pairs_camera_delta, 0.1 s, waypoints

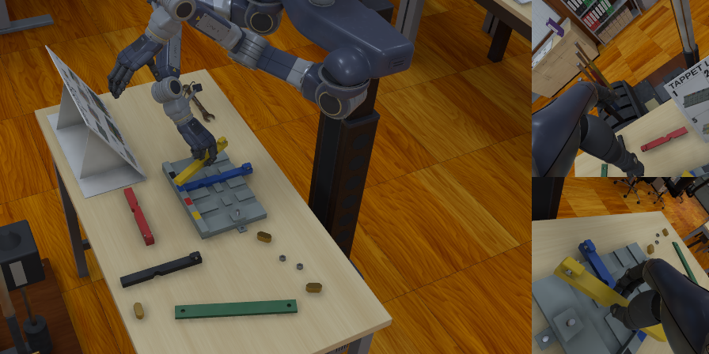R -186 -57 2032, -5 71 70, 82 43 -37, 11, tips 15 39 123, 23 65 125, 6 65 125, -10 42 56, -22 41 51. L -322 -234 1703, -5 72 69, 89 -29 36, 96, tips 15 12 123, 21 -106 124, 4 -106 125, -13 -107 122, -28 -104 102. Base. Camera 2307, 5 -72 -69

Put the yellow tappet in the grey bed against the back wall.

R: position x=+50 y=+43 z=-41 rotation rx=-1.1 ry=+9.3 rz=+9.0 grip=-11 thumb thumb_x=+1 thumb_y=+23 thumb_z=-10 index index_x=-1 index_y=-11 index_z=-4 middle middle_x=-1 middle_y=-13 middle_z=-6 ring ring_x=+0 ring_y=+0 ring_z=+0 little little_x=+0 little_y=+1 little_z=+0 | L: position x=+0 y=+0 z=+0 rotation rx=+0.0 ry=-0.1 rz=+0.1 | base forward=+0 left=+0 turn_left=+0.0
